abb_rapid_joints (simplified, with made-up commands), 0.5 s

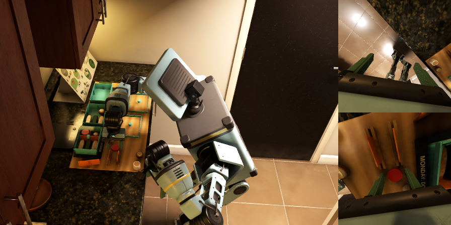R joints 119 25 -86 99 -89 94 -4, 493 -76 28, 0 0 -100, 98 -20 0, 54. L joints 145 69 -78 125 121 -113 83, 343 318 208, 0 0 -100, 35 -94 0, 110. Torso joints 391. Base. Camera 518 1207 1446, -17 -72 -67, -98 18 6
T_ROB_R: MoveAbsJ [118.7,24.7,-85.9,99.1,-88.7,94.0,-3.8], v10, fine, tool0;
T_ROB_R: g_MoveTo 53.8;
T_ROB_L: MoveAbsJ [145.2,69.1,-78.4,124.6,120.7,-113.3,83.3], v10, fine, tool0;
T_ROB_L: g_MoveTo 110.0;
Set_torso [390.6];
Set_base [0.0,0.0,0.0];

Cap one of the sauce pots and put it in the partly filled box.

T_ROB_R: MoveAbsJ [118.0,24.7,-86.3,99.4,-89.5,93.3,-3.7], v20, fine, tool0;
T_ROB_R: g_MoveTo 27.8;
Set_base [-0.1,-0.1,0.0];
